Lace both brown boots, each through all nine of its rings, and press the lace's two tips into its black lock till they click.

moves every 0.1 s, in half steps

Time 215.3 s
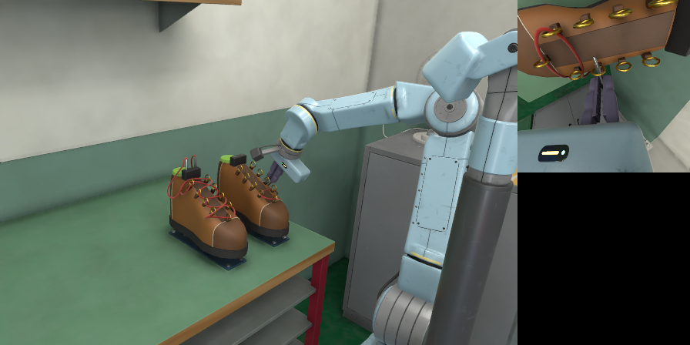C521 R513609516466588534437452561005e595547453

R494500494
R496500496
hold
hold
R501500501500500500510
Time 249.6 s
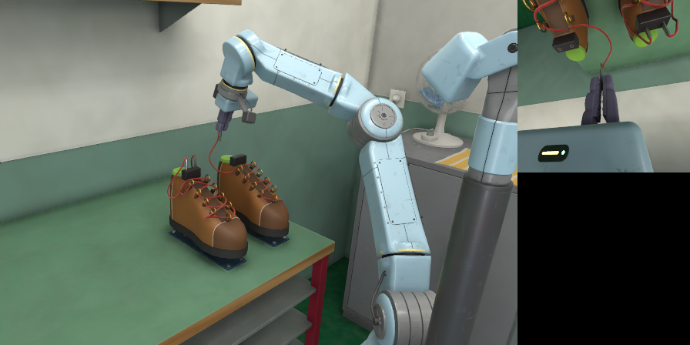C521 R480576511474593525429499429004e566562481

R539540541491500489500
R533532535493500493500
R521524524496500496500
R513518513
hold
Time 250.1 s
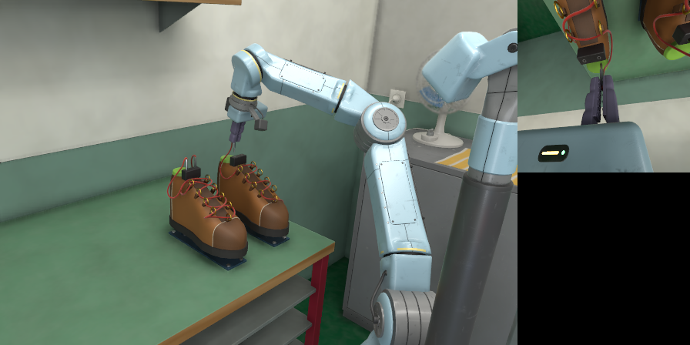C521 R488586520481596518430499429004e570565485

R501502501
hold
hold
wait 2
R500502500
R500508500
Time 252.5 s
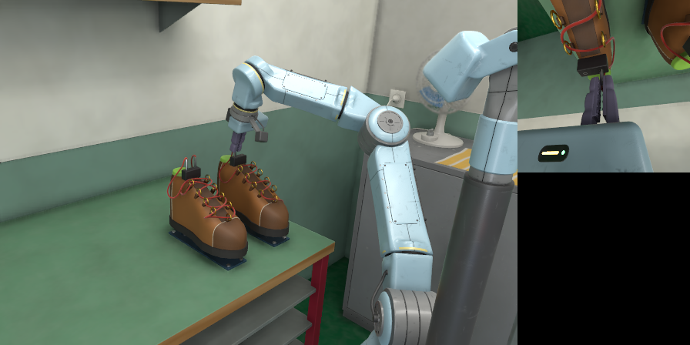C521 R489592520480596520430500429005e573568489

R497520503
R497522503
R497522503
hold
hold
hold
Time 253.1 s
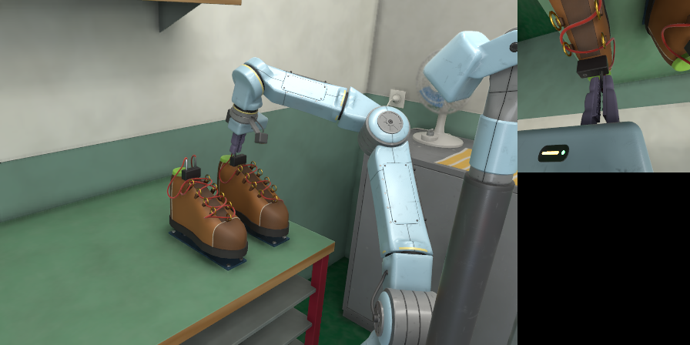C521 R489593520480596520430500429005e573568489

R499508501
R500502500499500499510
R500500500499500499507
hold
R500498500
hold
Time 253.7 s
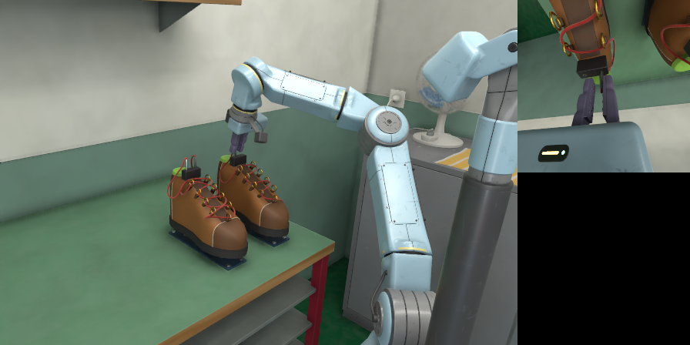C521 R489593520481596519430500429013e573568489

hold
hold
R501486499
R503474497501498501500
R514468494503496503500
R531472494503492503500
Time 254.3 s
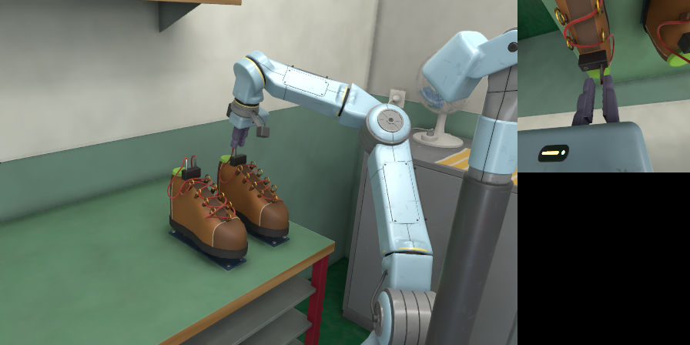C521 R490588520480596519431500428013e573566487

R552492490504486507500
R571520488506482511500e606520515
R589538486507478513500e629538520
R595546484509476514500e637550517
R593550482509476514500e634562512
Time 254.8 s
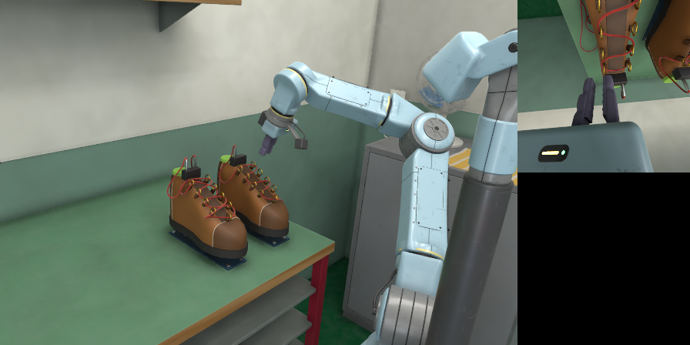C521 R510593516467592521444499417013e602572489

R596556482507474515500
R586558484507476513500
R569560489507480510500
R540566497504486507500e561570512
R513572504501492504500e531564522
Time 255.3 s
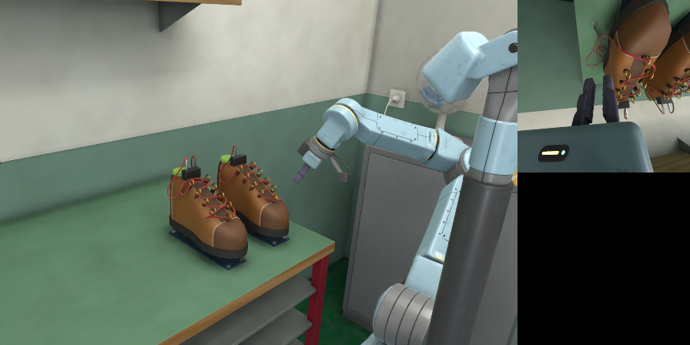C521 R530610513453586520462500408013e630592490

R490576507500496503500
R480576509
R475574512
R476572513
R480558509e489508511
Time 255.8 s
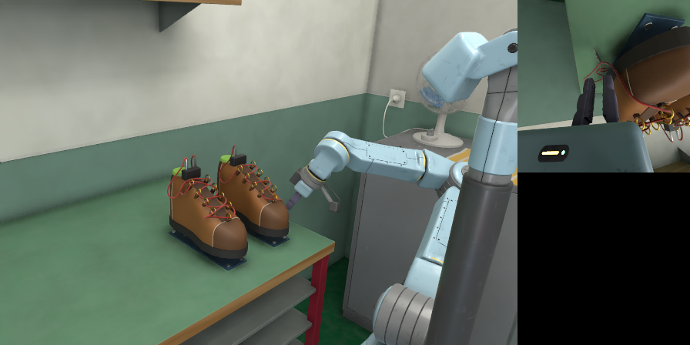C521 R526629515451585519464500407013e629603497

R485544507e492500506
R492522503
R497506503
hold
hold
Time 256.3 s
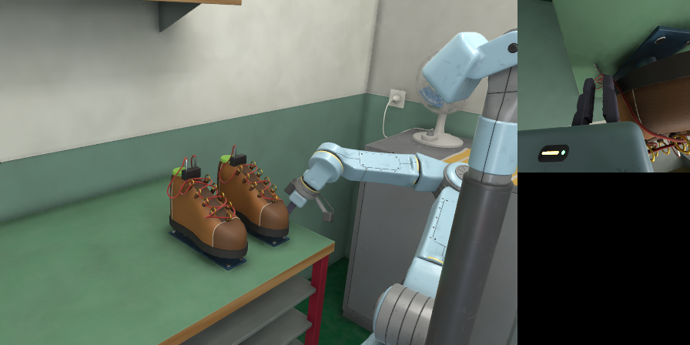C521 R523637517451585519463500407013e628603498

hold
R492510506500498500500
R483520511500496500500
R482526513500496500500e486500509
R486524509500496500500e487488502
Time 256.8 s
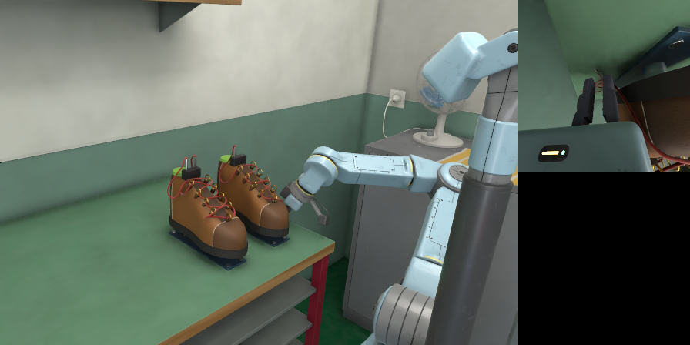C521 R520641519451585518466500406013e626604500

R492518503e494492500
R499512501
hold
R501502499
hold
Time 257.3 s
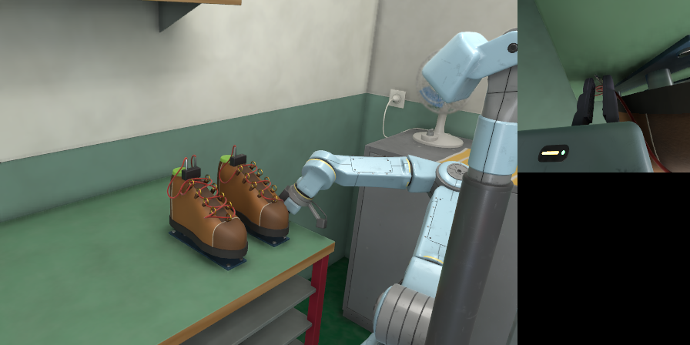C521 R520643519451585518466500406013e625603500

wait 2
R500500503
R501500507
hold
R501502501
R500502500500500500487
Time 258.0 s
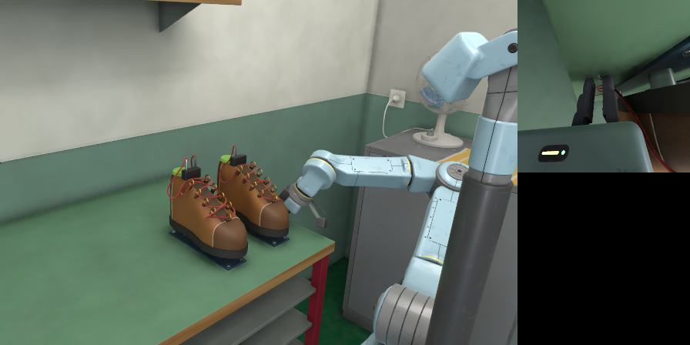C521 R520643520451585518467500406013e625603500

hold
hold
hold
hold
hold
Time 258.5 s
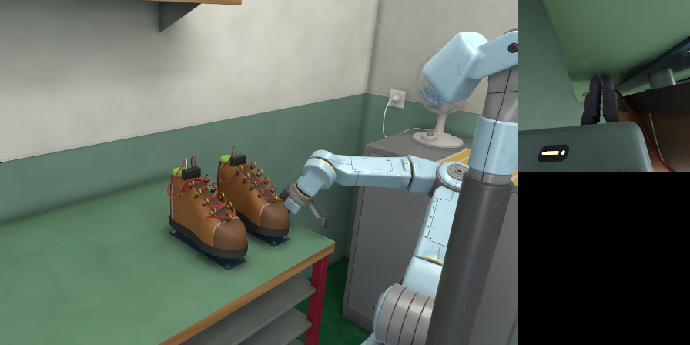C521 R520643520451585518467500406005e625603500

hold
hold
R515496490500510500500
R532490478500522500500
R544488470500540500500
R545492468499558499500e521450459
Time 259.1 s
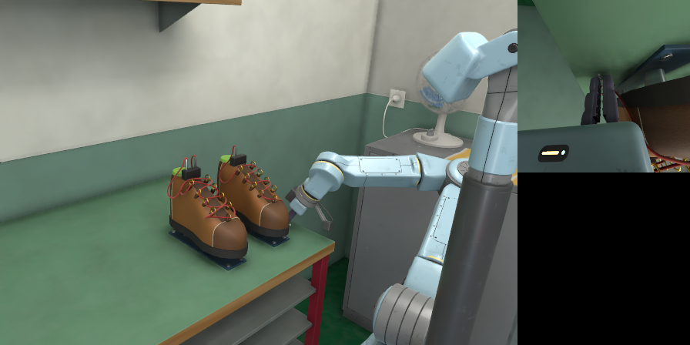C521 R525642517453585524455500411005e630598494

R542496466499566499500
R536502466500568500500
R534504466500564500500
R531506469499554499500e479456479
R522510477499534499500e486478492
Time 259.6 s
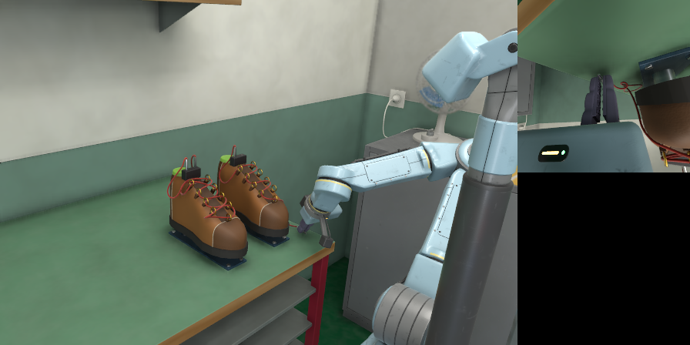C521 R536642506477585547410500456005e627583486

R511510486500516500500
R504508496
R500504500500500500510
R500502500500500500507
hold
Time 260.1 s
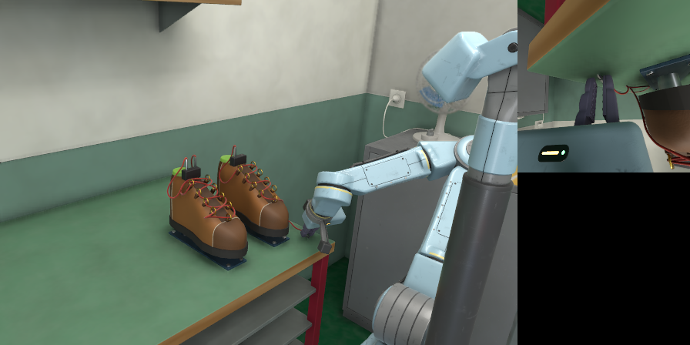C521 R537643504480585549407500462015e626582485

hold
hold
hold
R492504511470500488500e482506519
R486504520443500475500e458508534
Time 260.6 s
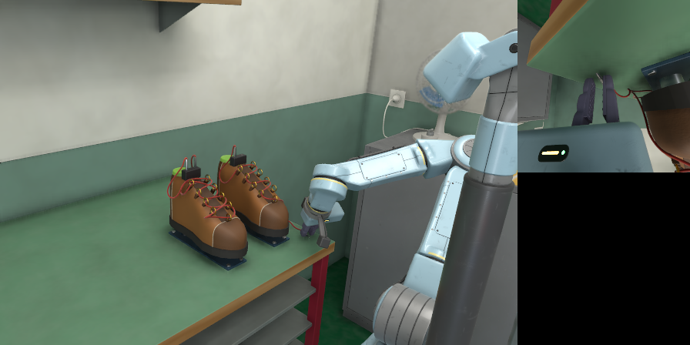C521 R537643506486592536407500463013e625582486

R486506520435500472500e445510541
R493504510438498475500e447510540
R496504504462498485500e466508526
R497504500487500496500
hold
